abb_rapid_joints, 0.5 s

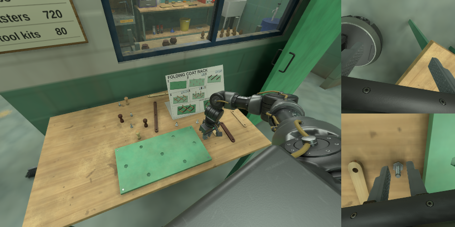R joints 44 58 -67 78 -67 -18 102, 441 -499 25, 0 0 -100, 0 100 0, 28. L joints 94 74 -122 125 -65 -15 -126, 330 450 163, 0 0 -100, 99 12 0, 110. Torso joints 890. Base. Camera 118 -42 766, 59 -36 -72, -52 -85 0
T_ROB_R: MoveAbsJ [44.2,57.8,-67.4,78.2,-67.4,-18.4,102.0], vmax, fine, tool0;
T_ROB_R: g_MoveTo 28.1;
T_ROB_L: MoveAbsJ [93.9,74.1,-122.4,125.4,-65.4,-15.1,-125.6], vmax, fine, tool0;
T_ROB_L: g_MoveTo 110.0;
Set_torso [889.8];
Set_base [0.0,0.0,0.0];

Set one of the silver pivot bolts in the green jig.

T_ROB_R: MoveAbsJ [44.2,57.8,-67.4,78.1,-67.4,-18.4,102.0], vmax, fine, tool0;
T_ROB_R: g_MoveTo 0.1;
